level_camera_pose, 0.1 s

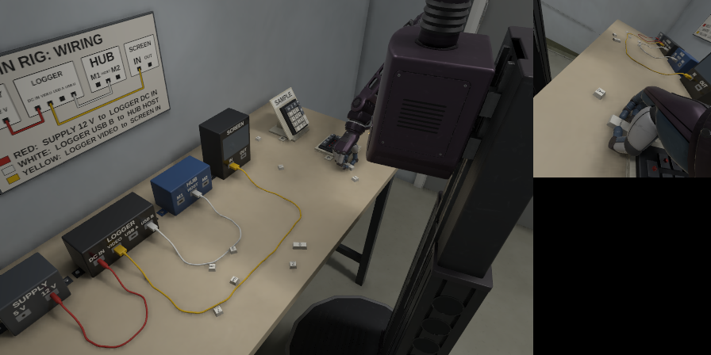R 265 729 955, 15 97 -19, -80 1 -60, 7, tips 15 22 90, 15 48 92, 6 36 61, -8 33 54, -18 33 49. Base. Camera 730, 0 63 78, 100 0 0
R566682489515597481420501440007t500500500i500500500m500500500r500500500l500500500 B500500500

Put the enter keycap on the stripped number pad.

R566680489515597481420501440007t500501500i500499499
